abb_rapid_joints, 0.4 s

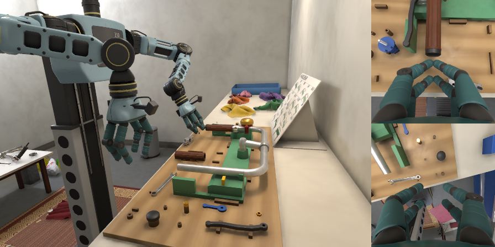R joints 92 85 -106 114 -96 77 -44, 394 -383 163, 0 0 -100, -28 -96 0, 36, tips 19 -26 131, 19 26 131, -19 26 131, -19 -26 131. L joints 77 46 -120 123 25 -67 -168, 417 149 61, 50 0 -87, 0 -100 0, 0, tips 18 7 131, 19 -7 132, -19 -7 131, -19 8 131. Torso joints 750. Base. Camera 679 -823 364, -30 92 -26, 95 30 -6
T_ROB_R: MoveAbsJ [92.2,84.7,-106.3,114.1,-95.5,77.0,-43.8], vmax, fine, tool0;
T_ROB_R: g_MoveTo 35.9;
T_ROB_R: Set_thumb [18.5,-25.8,131.4];
T_ROB_R: Set_index [18.6,26.2,131.0];
T_ROB_R: Set_middle [-18.6,25.8,131.0];
T_ROB_R: Set_ring [-18.6,-26.2,130.9];
T_ROB_L: MoveAbsJ [76.6,45.9,-119.8,123.3,24.6,-66.5,-168.5], vmax, fine, tool0;
T_ROB_L: g_MoveTo 0.0;
T_ROB_L: Set_thumb [18.1,7.1,131.5];
T_ROB_L: Set_index [18.6,-7.1,131.8];
T_ROB_L: Set_middle [-18.6,-6.7,131.1];
T_ROB_L: Set_ring [-18.6,7.9,131.3];
Set_torso [749.7];
Set_base [0.0,0.0,0.0];

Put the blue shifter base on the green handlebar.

T_ROB_R: Set_index [18.6,26.3,131.0];
T_ROB_R: Set_middle [-18.6,26.3,131.0];
T_ROB_R: Set_ring [-18.6,-26.7,130.9];
T_ROB_L: MoveAbsJ [77.2,46.4,-119.7,124.3,25.1,-67.0,-168.7], vmax, fine, tool0;
T_ROB_L: Set_thumb [18.7,1.6,127.4];
T_ROB_L: Set_index [18.6,5.1,125.6];
T_ROB_L: Set_middle [-18.6,4.6,125.9];
T_ROB_L: Set_ring [-18.6,-1.8,125.9];
Set_base [0.1,0.0,0.0];
